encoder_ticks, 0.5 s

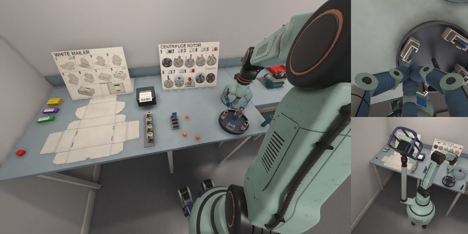R joints 31 12 104 7 56 110, 380 -230 1005, 1 1 -100, -82 -57 -1, 0, tips 0 -8 147, 7 4 146, -6 4 146. Torso joints 238. Base. Head -17 53. Camera 45 188 1477, 57 -18 -80, -29 -96 0
2406,2187,3229,2123,2686,3304,0,0,-8,147,7,4,146,-6,4,146,238,0,0,2048,1854,2652

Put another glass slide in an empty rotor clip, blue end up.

2404,2198,3240,2125,2663,3302,0,0,2,141,0,-4,141,2,-5,140,238,0,0,2048,1854,2652
